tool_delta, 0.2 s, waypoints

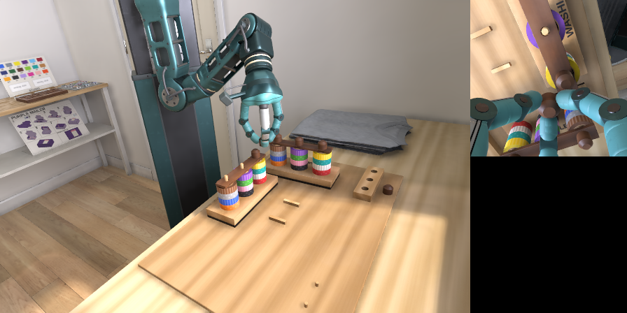R 41 283 644, 1 100 1, -4 -1 100, 17, tips 0 -16 152, 15 9 152, -14 8 152. Base. Camera 436, -4 45 89, 100 10 0

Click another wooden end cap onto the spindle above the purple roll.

R539474500501500514485t500508496i490494495m510494494 B500500500
